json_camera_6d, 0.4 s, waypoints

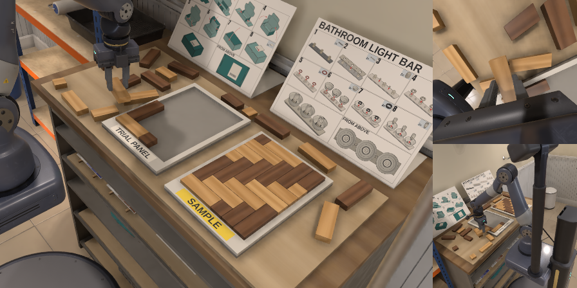R -275 -166 1168, -12 77 63, 86 -23 45, 34. Base. Camera 741, 8 -76 -65
{"arm": {"position": [-0.275, -0.166, 1.168], "rotation": [-0.488, -0.599, 0.635, 0.865, -0.232, 0.445], "gripper": 0.034}, "base": [0.000, 0.000, 0.000]}

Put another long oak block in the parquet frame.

{"arm": {"position": [-0.203, -0.113, 1.116], "rotation": [-0.623, -0.546, 0.560, 0.770, -0.303, 0.561], "gripper": 0.000}, "base": [0.000, 0.000, 0.000]}
